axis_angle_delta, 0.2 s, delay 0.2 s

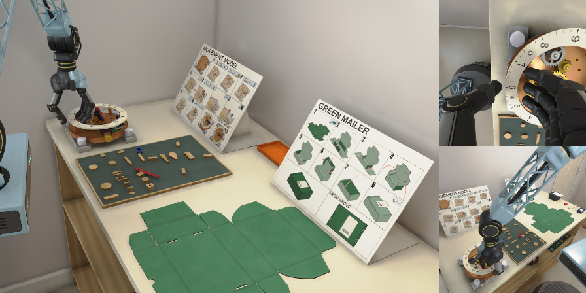R 297 553 89, 0 0 -100, 98 21 0, 40, tips 0 -33 176, 30 30 178, 0 30 178, -30 30 178. Base. Camera 290 -1028 804, 29 83 -47, 95 -31 5

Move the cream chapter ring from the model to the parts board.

position: 0.0 0.0 0.0; rotation: 0.94 -0.32 -0.13 0.1; gripper: 3.0; thumb: 0.0 0.5 0.0; index: 0.0 -0.6 0.0; middle: 0.0 -0.6 0.0; ring: 0.0 -0.6 0.0
base: 0.0 0.0 0.0
